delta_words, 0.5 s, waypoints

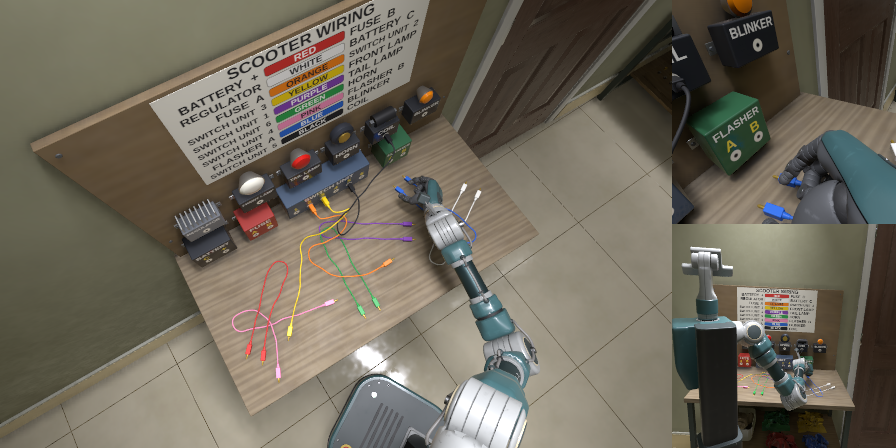R 203 1066 492, -59 68 42, 58 0 81, 22, tips 15 21 124, 15 73 125, 6 43 74, -10 40 66, -22 39 60. Base. Camera 1127, 0 94 34, 100 0 0

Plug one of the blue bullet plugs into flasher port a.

R left 6 down 45 away 14 tipnear 1 ccw 1 tipright 1 close 13t500509500i500491500m500501499r500500500l500500500 B500500500
